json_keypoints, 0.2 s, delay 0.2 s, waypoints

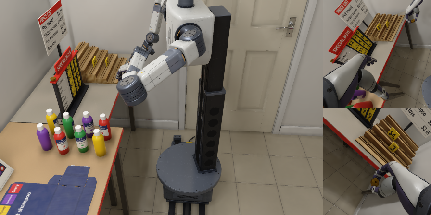R 260 -485 821, 0 1 -100, 99 -12 0, 20, tips 15 27 125, 24 62 126, 7 61 125, -10 40 59, -20 38 54. L 344 -10 998, 0 0 -100, -62 78 0, 96, tips 15 12 123, 21 -106 124, 4 -106 125, -13 -107 122, -28 -104 102. Base. Camera 379 1358 1855, -12 -78 -61, -99 16 -2
{"right": {"points": [260.0, -486.2, 940.6, 240.1, -483.1, 820.6, 279.8, -487.8, 820.6], "thumb": [15.0, 26.6, 124.8], "index": [23.7, 62.3, 125.7], "middle": [6.6, 60.8, 125.4], "ring": [-9.5, 40.5, 58.6], "little": [-20.3, 38.1, 53.9]}, "left": {"points": [343.1, -9.9, 1118.0, 307.7, 35.4, 997.8, 379.8, -55.4, 998.2], "thumb": [15.1, 12.0, 123.1], "index": [21.1, -105.7, 124.2], "middle": [4.0, -106.2, 125.3], "ring": [-12.5, -106.9, 121.6], "little": [-28.1, -104.4, 102.2]}, "base": [0.0, 0.0, 0.000]}

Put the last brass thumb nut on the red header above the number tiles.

{"right": {"points": [273.5, -467.4, 950.6, 260.5, -465.9, 830.6, 285.5, -468.7, 830.5], "thumb": [15.9, 36.2, 122.8], "index": [22.9, 57.3, 124.5], "middle": [6.3, 57.8, 123.9], "ring": [-9.8, 39.9, 58.7], "little": [-19.7, 38.0, 54.2]}, "left": {"points": [343.5, -9.6, 1119.2, 308.1, 35.7, 998.9, 380.2, -55.1, 999.4]}, "base": [0.0, -0.1, 0.000]}
